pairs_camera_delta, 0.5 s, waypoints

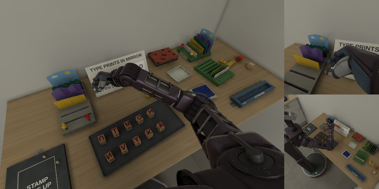R -195 -25 582, -61 66 45, -42 -74 52, 13, tips 13 27 105, 20 52 106, 5 52 106, -9 34 55, -18 33 50. Base. Camera 552, 0 -61 -79

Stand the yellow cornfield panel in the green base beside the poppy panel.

position x=+0 y=+0 z=+0 rotation rx=+0.0 ry=-0.1 rz=+0.0 thumb thumb_x=+0 thumb_y=-1 thumb_z=+0 index index_x=+0 index_y=+0 index_z=+0 middle middle_x=+0 middle_y=+0 middle_z=+0 ring ring_x=+0 ring_y=+0 ring_z=+0 little little_x=+1 little_y=+0 little_z=-1 | base forward=-7 left=+54 turn_left=-0.1
